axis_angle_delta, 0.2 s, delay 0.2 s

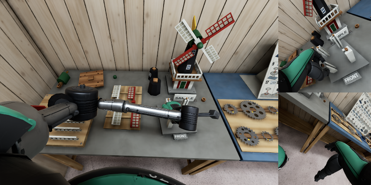R 115 -449 797, 1 1 -100, 100 0 1, 96, tips 15 -12 123, 21 106 124, 4 106 125, -13 107 122, -28 104 102. L 401 -40 931, 1 0 -100, -93 -36 -1, 11, tips 16 -28 124, 15 -62 125, 7 -45 63, -10 -43 55, -22 -42 50. Base. Head 17 49. Camera 79 23 1454, 62 19 -76, 30 -96 0

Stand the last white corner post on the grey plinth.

right position: 0.0 0.0 0.0; thumb: 0.0 0.0 0.0; index: 0.0 0.0 0.0; middle: 0.0 0.0 0.0; ring: 0.0 0.0 0.0; little: 0.0 0.0 0.0
left position: 0.0 0.0 0.0; gripper: 2.2; thumb: 0.0 0.6 0.0; index: 0.0 -0.8 0.0; middle: 0.0 0.1 0.5; ring: 0.0 0.1 0.4; little: 0.0 0.2 0.4
base: 0.0 0.0 0.0
head: -0.2 -0.1
